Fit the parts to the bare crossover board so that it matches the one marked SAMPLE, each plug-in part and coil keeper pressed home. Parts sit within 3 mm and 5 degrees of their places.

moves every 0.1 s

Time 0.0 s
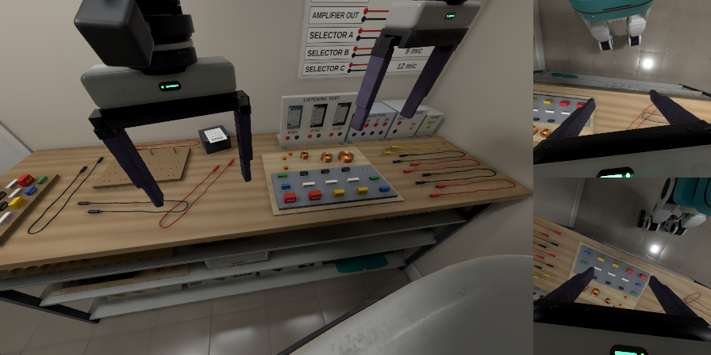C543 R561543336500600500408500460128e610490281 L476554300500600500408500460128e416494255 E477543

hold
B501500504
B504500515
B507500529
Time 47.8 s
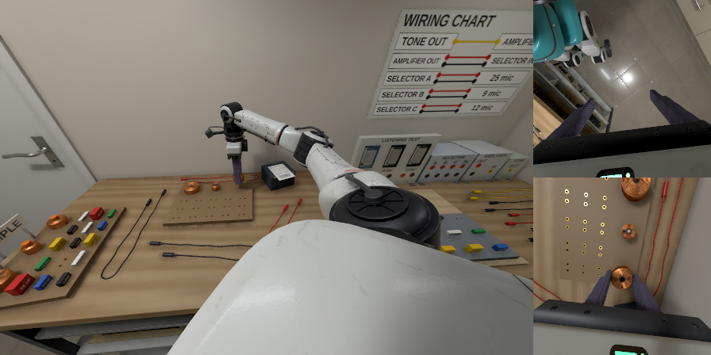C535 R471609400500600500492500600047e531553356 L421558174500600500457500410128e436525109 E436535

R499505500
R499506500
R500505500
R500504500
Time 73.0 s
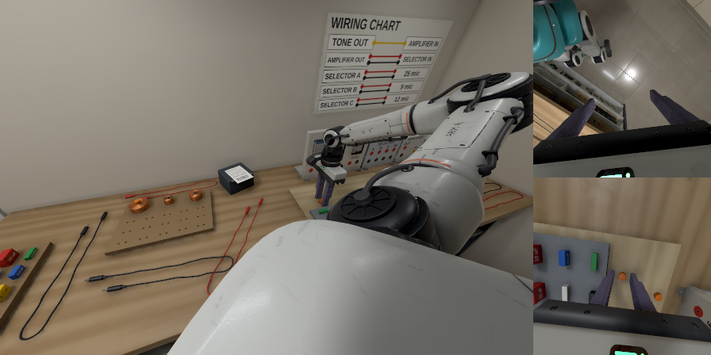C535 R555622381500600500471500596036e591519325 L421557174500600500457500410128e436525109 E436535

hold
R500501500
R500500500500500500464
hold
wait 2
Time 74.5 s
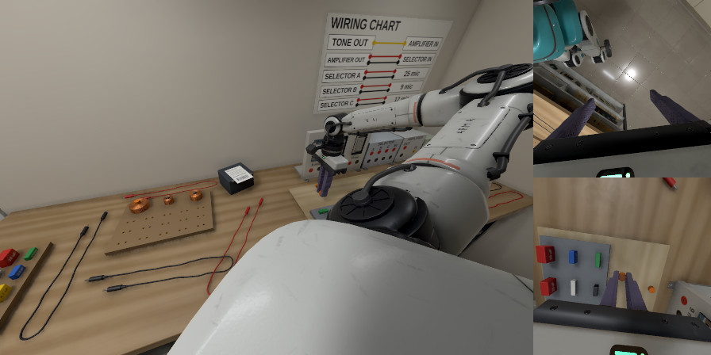C535 R553610382500600500472500596016e591516323 L421557174500600500457500410128e436525109 E436535

R477466504499502500500
R468475505500503500500
R461485506500504500500
R457492507500504501500
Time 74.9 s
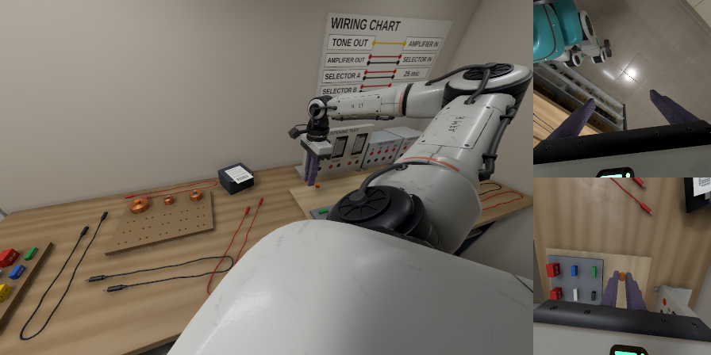C535 R538600384500600500476500597016e587516328 L421558174500600500457500410128e436525109 E436535

R457497507500504501500
R457500507500504500500
R458501507500504500500
R465501505500503501500
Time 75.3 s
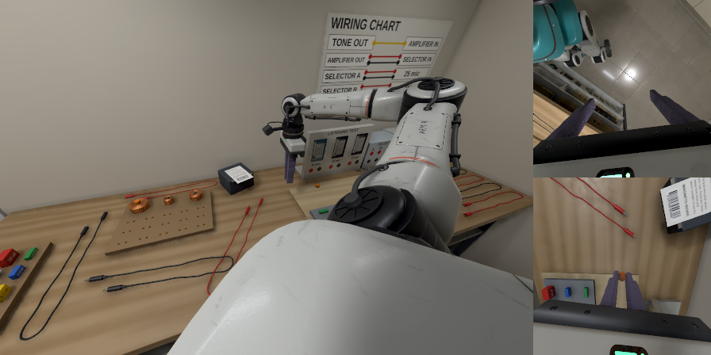C535 R519600386500600499482501598016e578522339 L421558174500600500457500410128e436525109 E436535

R475500503501502501500
R488499502501502500500
L500500500
hold
R500500500
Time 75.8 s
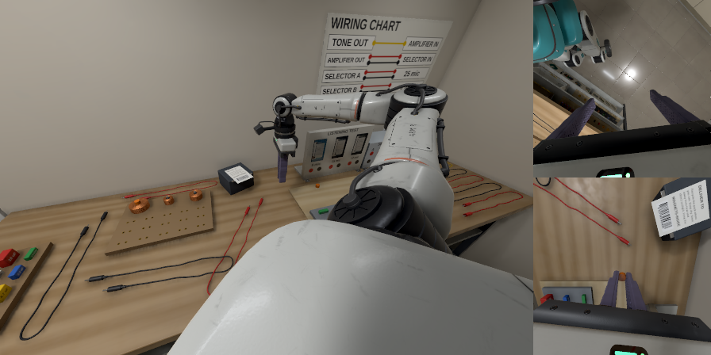C535 R515600387500600500485500599016e575525342 L421558174500600500457500410128e436525109 E436535

R499500500
B500500509
B500500526
R499500499500499500500 L500500499 B500500543
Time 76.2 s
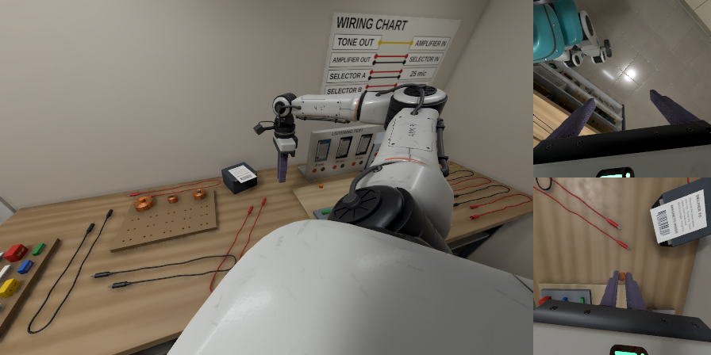C535 R514600387500600500484500599016e574525342 L421557174500600500457500410128e436525109 E436535

L500500498 B500500555
R499500500 B500500562
R499500500 B500500562
B500500556
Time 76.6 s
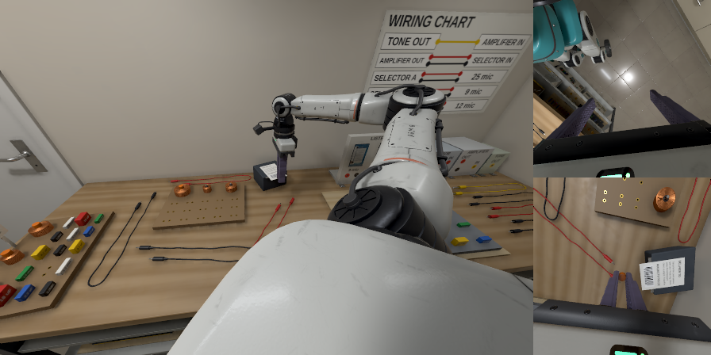C535 R514600387500600500484500599016e574526343 L421557174500600500457500410128e436525109 E436535

B500500545
R501500501 B500500530
B500500513
R502500501 L500500502 B500500505
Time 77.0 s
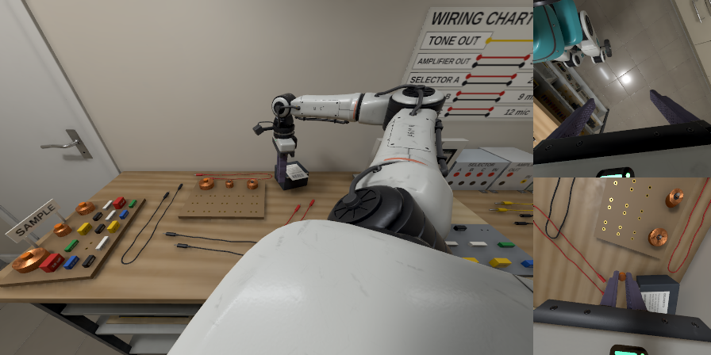C535 R514600387500600500484500599016e574526343 L421557174500600500457500410128e436525109 E436535

R502500500 B500500506
L500500500 B500500507
hold
hold
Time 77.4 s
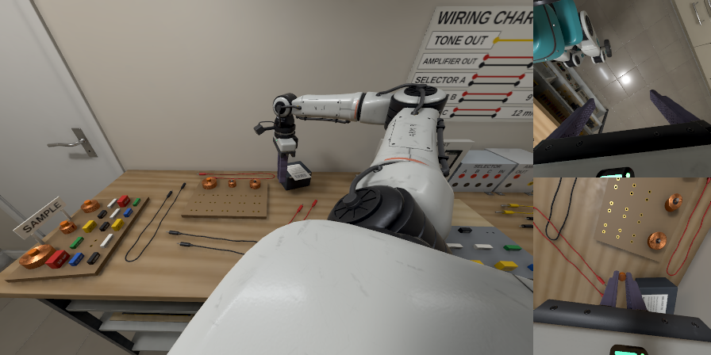C535 R514600387500600500484500599016e575525342 L421558174500600500457500410128e436525109 E436535

hold
hold
R499500500
R494501502500501500500
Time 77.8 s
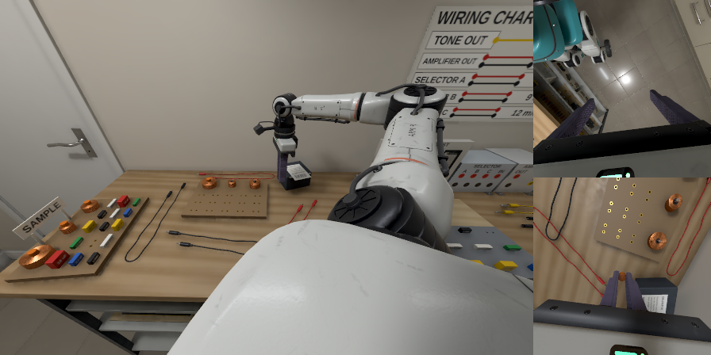C535 R514600387500600500484500599016e574525342 L421557174500600500457500410128e436525109 E436535

R486501505
R476502509500502500500
R467503512500504500500
R460503515501505500500
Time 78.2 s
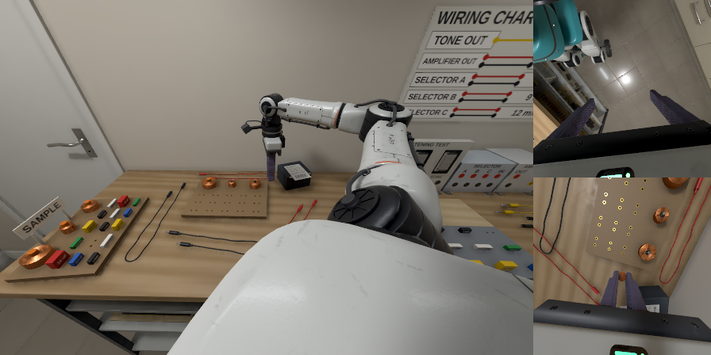C535 R502601391500600499488501599016e567534349 L421557174500600500457500410128e436525109 E436535

R455502517501504500500
R453502517501504500500
R453502517501505500500
R453502517501505500500
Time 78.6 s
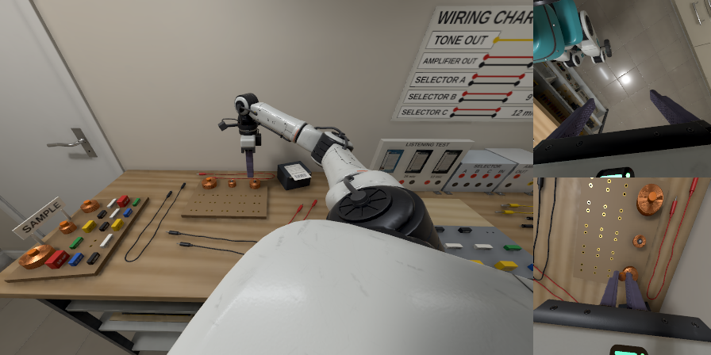C535 R482602398499600499495501600016e543553355 L421557174500600500457500410128e436525109 E436535

R454503517501505500500
R460505515501504499500
R468506513502503500500
R478507510502502500500
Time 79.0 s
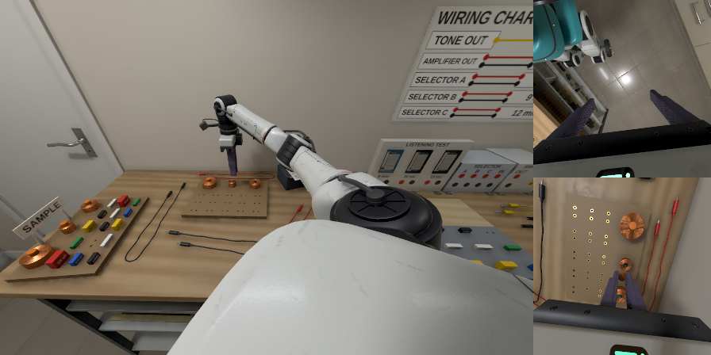C535 R465604404500600499501501600016e520555355 L421557174500600500457500410128e436525109 E436535

R488508506
R494507503501501501500
R498504502
hold
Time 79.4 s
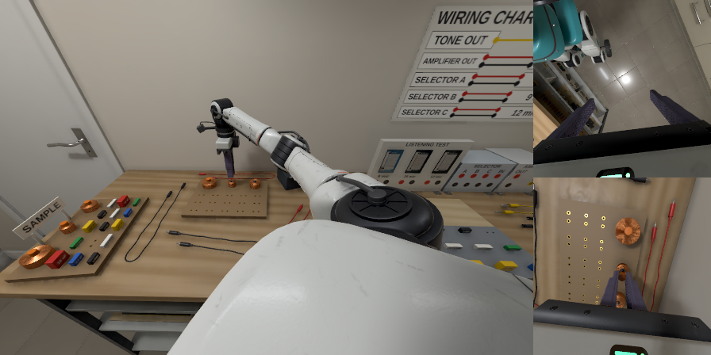C535 R463607405500600500502500600016e516555354 L421557174500600500457500410128e436525109 E436535

hold
R500500500
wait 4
R499507500
R499513500
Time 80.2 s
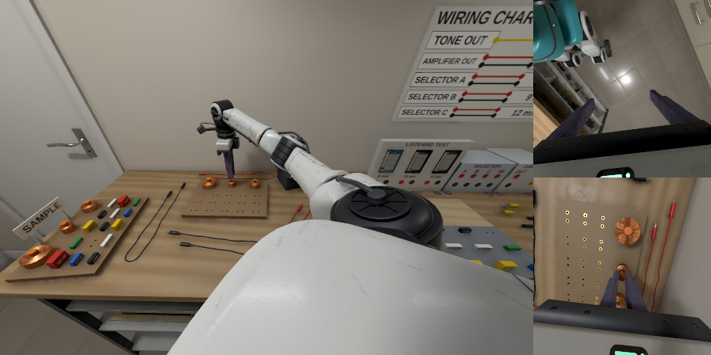C535 R463609405500600500502500600016e516556354 L421557174500600500457500410128e436525109 E436535

R499512500
R499508500
R500505499
R500505500
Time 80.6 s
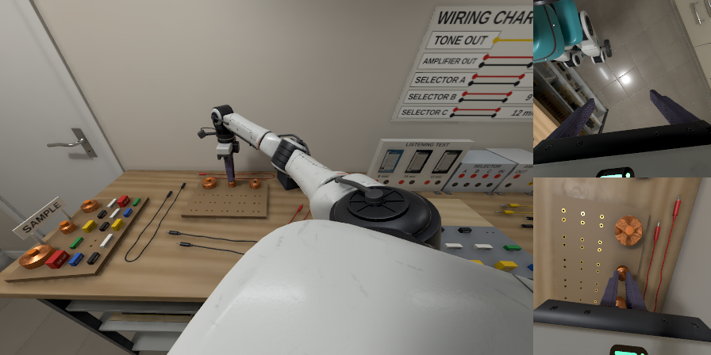C535 R463612405500600500502500600016e517557354 L421557174500600500457500410128e436525109 E436535

R500506500
R500506500
hold
hold
R500506500
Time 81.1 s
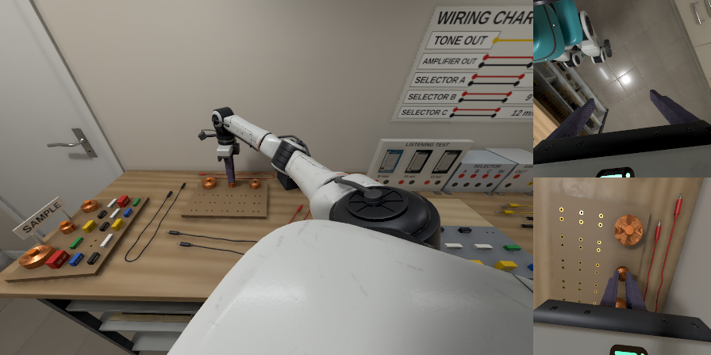C535 R463614405500600500502500600016e517558354 L421557174500600500457500410128e436525109 E436535

R500510500
R500515500
R500518500
R501519500
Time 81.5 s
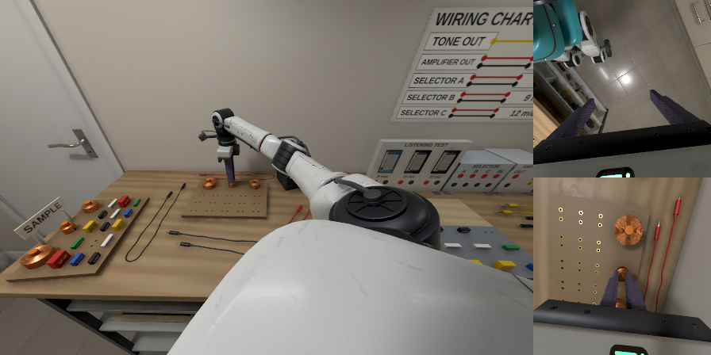C535 R462614406499600501503499600016e517558355 L421558174500600500457500410128e436525110 E436535

hold
hold
R501509500
R501500500
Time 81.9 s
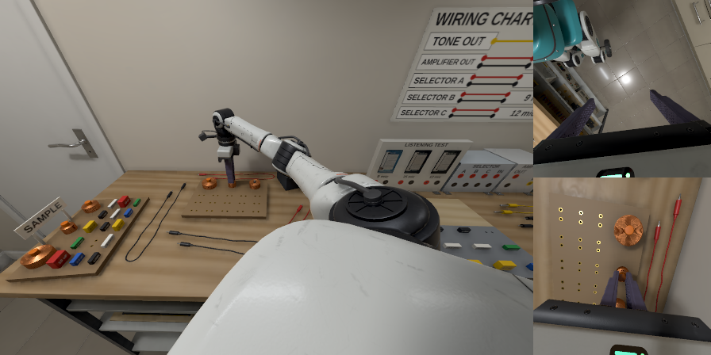C535 R462614406499600501502499600016e517558354 L421558174500600500457500410128e436525110 E436535

R500498500
hold
hold
hold
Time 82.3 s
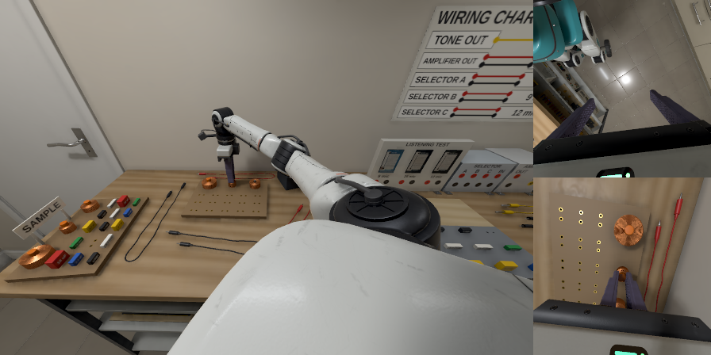C535 R463614405500600500502500600016e517558354 L421557174500600500457500410128e436525109 E436535

R500498500500500500510
hold
hold
hold
hold
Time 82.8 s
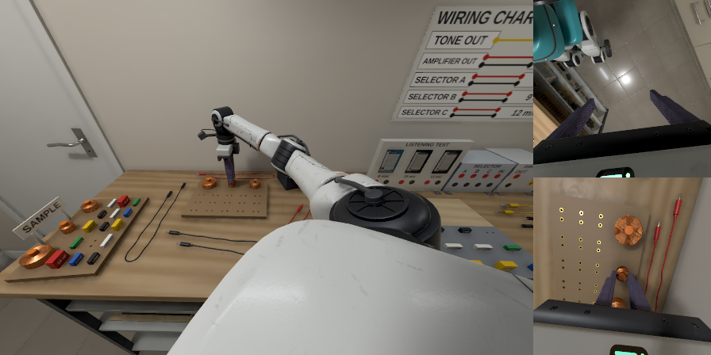C535 R462613405500600500503500600026e516558354 L421557174500600500457500410128e436525109 E436535

hold
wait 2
R501494500
R502486499500500500508
R509478498
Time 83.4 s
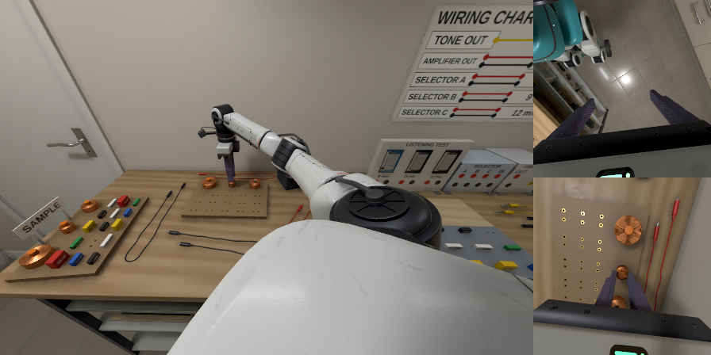C535 R463610405500600500502500600026e517557354 L421557174500600500457500410128e436525109 E436535

R519475497500500500510
R535479496
R547487494
R554494493
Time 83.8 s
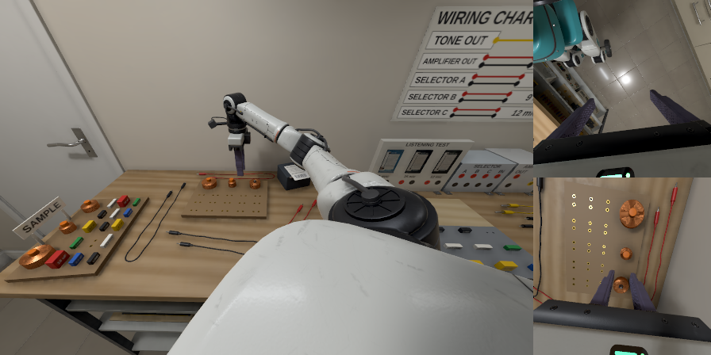C535 R477601403500600501503499600036e533555356 L421557174500600500457500410128e436525109 E436535

R555499492
R554500491
R554500491
R554500492
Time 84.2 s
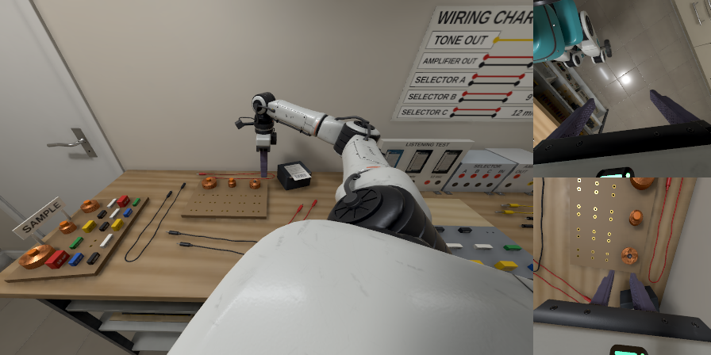C535 R501601400500600501502499600036e559543352 L421557174500600500457500410128e436525109 E436535

R554499492
R554499492499500500500e533456475
R554500492
R554500492
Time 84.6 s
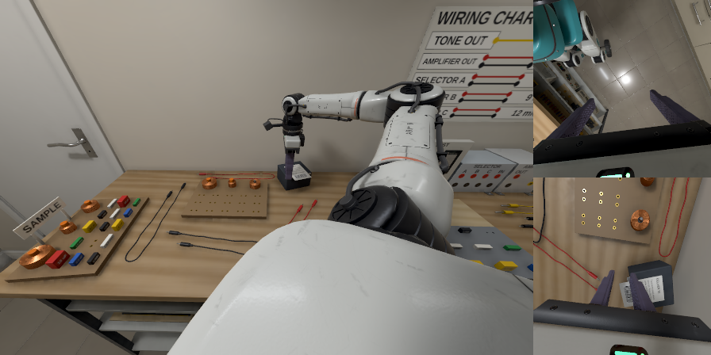C535 R525601397500600500502500600036e575523341 L421558174500600500457500410128e436525109 E436535

R554500492
R554500492
R554500493
R554499493
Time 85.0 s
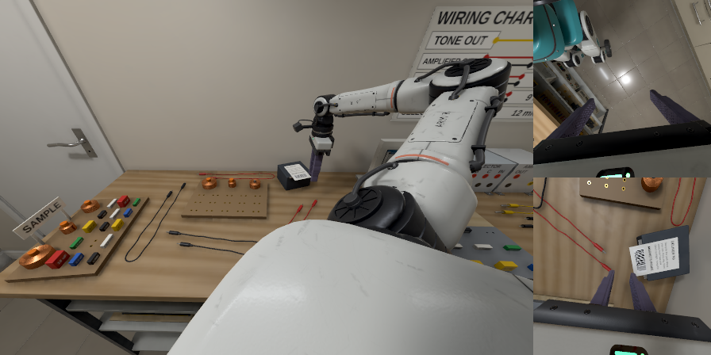C535 R549601393499600500502500600036e584514330 L421558174500600500457500410128e436525109 E436535

R554499492e517497478
R554500492
R553500492
R553500493
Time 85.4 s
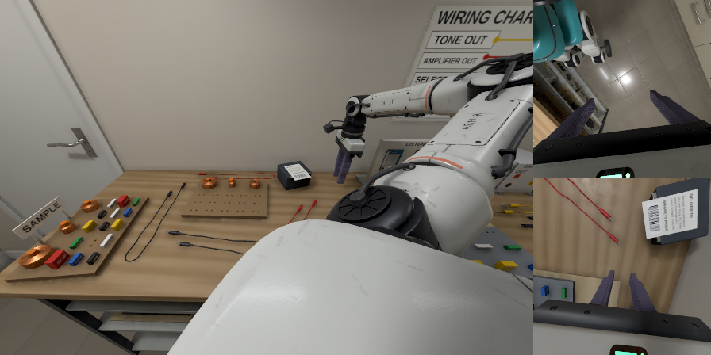C535 R573601390499600500502500600036e592513320 L421557174500600500457500410128e436525109 E436535

R554500493
R554500492
R553502492
R553507493
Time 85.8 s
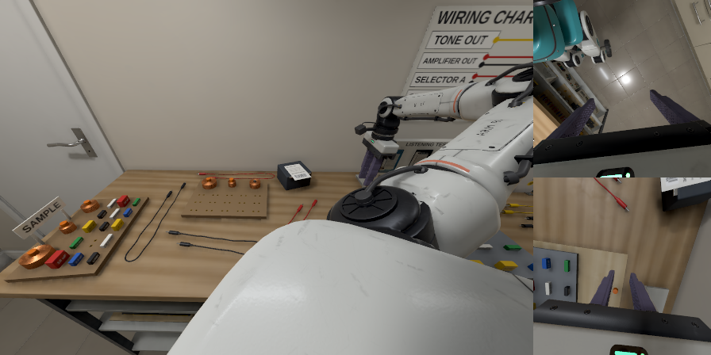C535 R596601387499600500502500600036e596515314 L421557174500600500457500410128e436525109 E436535

R550513493
R538519495e507518499
R525522497
R513520499
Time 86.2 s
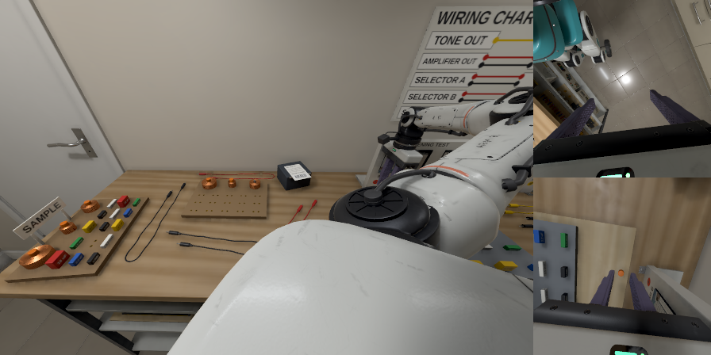C535 R614609384499600500502500600036e599522313 L421558174500600500457500410128e436525109 E436535

R505515499
R501509500
R500505500
hold
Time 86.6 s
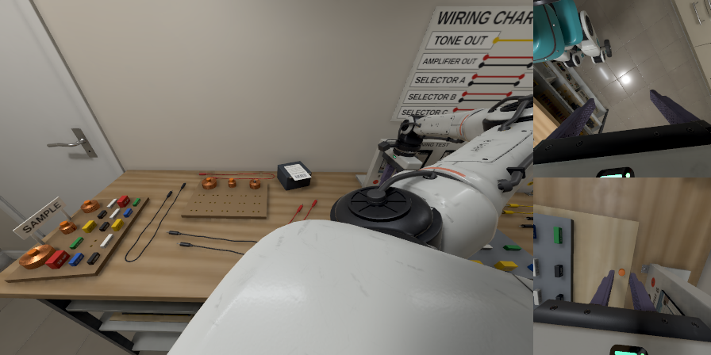C535 R615614384500600500502500600036e599525314 L421558174500600500457500410128e436525109 E436535

hold
hold
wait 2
R500507500
R501515500
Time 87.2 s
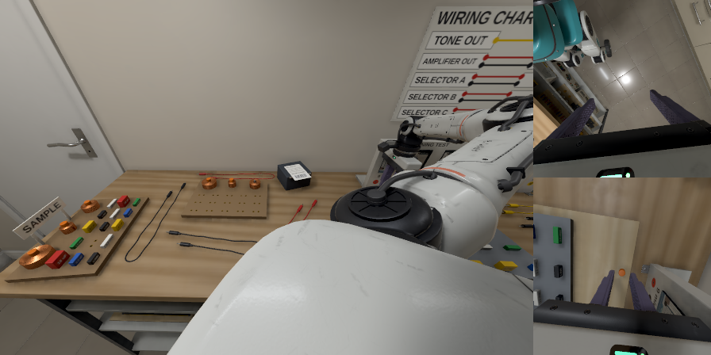C535 R615615384500600500502500600036e599525314 L421558174500600500457500410128e436525109 E436535

R501518500
R501517500
R501512500
R500506500
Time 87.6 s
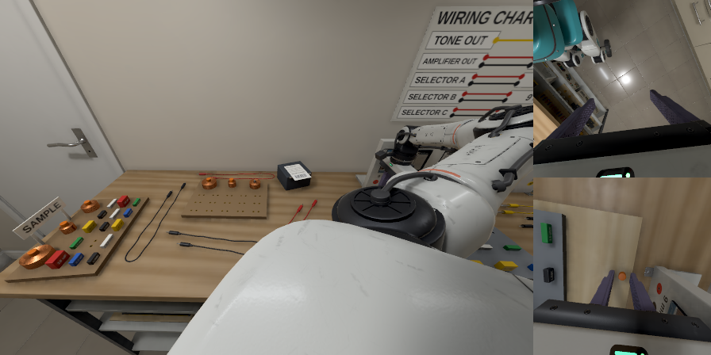C535 R616622384500600500502500600036e599528315 L421558174500600500457500410128e436525109 E436535

R500502500
hold
hold
R500500500500500500464
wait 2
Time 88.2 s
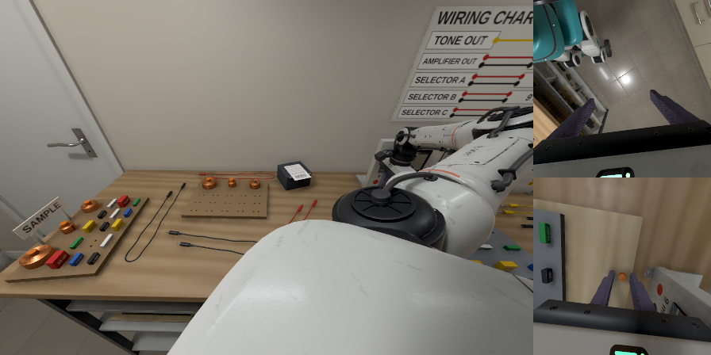C535 R616623384500600500502500600036e599529316 L421558174500600500457500410128e436525109 E436535

hold
hold
hold
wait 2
R500493500
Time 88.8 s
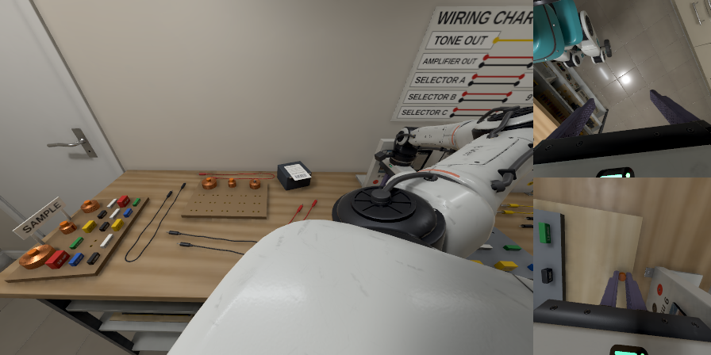C535 R616623384500600500502500600016e599529316 L421558174500600500457500410128e436525109 E436535

R500485500
R498474500
R493466501
R482463502
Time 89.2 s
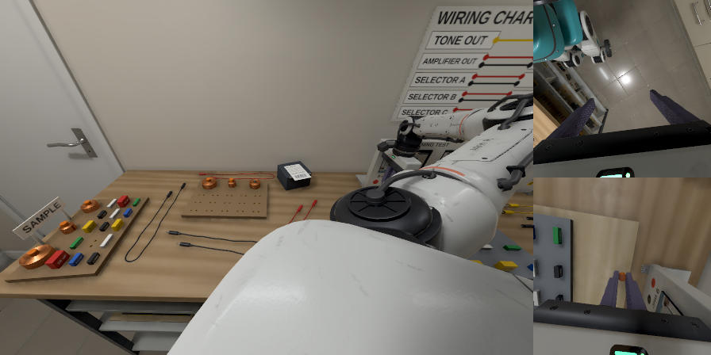C535 R614612384500600500502500600016e599523314 L421558174500600500457500410128e436525109 E436535

R470466505
R460476507e494485501
R453487508e494490504
R450495509
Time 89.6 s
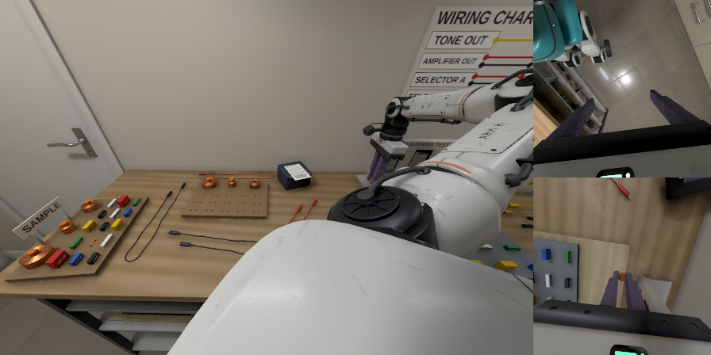C535 R598601387500600500502500600016e596515314 L421558174500600500457500410128e436525109 E436535

R450499509
R450500508
R449500508
R449500509
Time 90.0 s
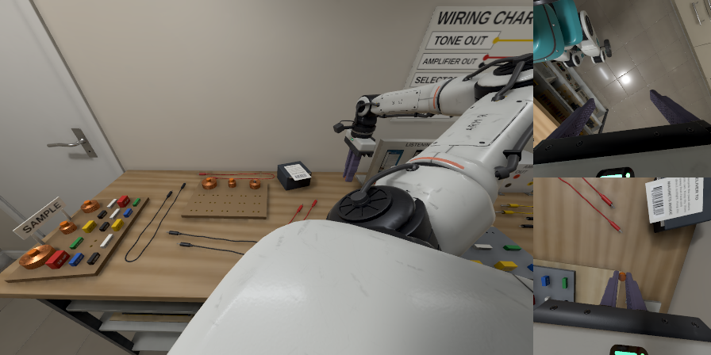C535 R575600390500600500502500600016e591513320 L421558174500600500457500410128e436525109 E436535

R449501509
R450501508e487506520
R450500508
R450499509
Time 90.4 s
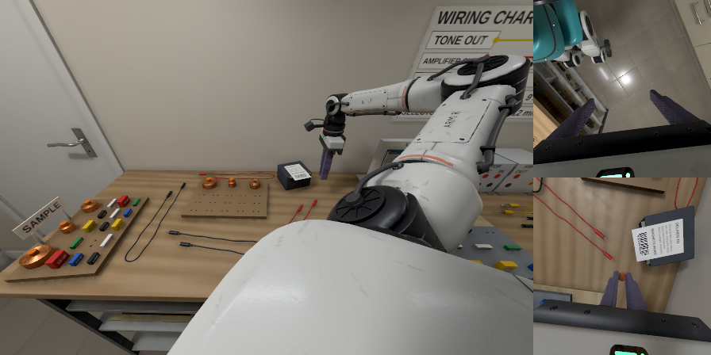C535 R553600394500600500502500600016e585514329 L421557174500600500457500410128e436525109 E436535

R450500509
R449500509
R449500508
R450500508
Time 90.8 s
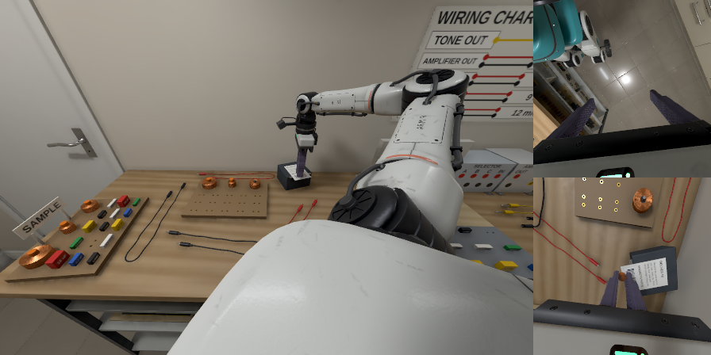C535 R530600398500600500502500600016e576520340 L421557174500600500457500410128e436525109 E436535

R450501509
R450501509
R450501509
R450503509e458561521
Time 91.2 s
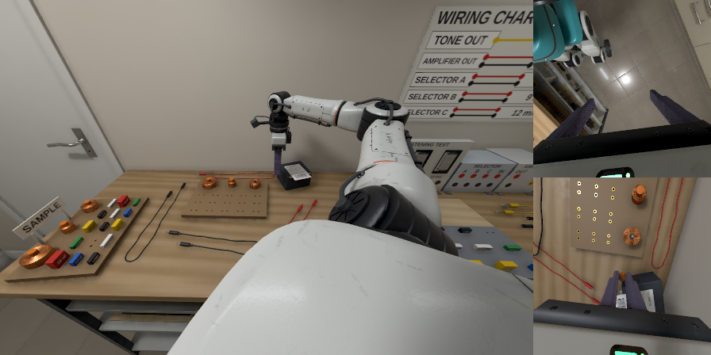C535 R508601401500600499502501600016e563537350 L421557174500600500457500410128e436525109 E436535

R451506509e450553516
R457509507
R467512505
R481513503
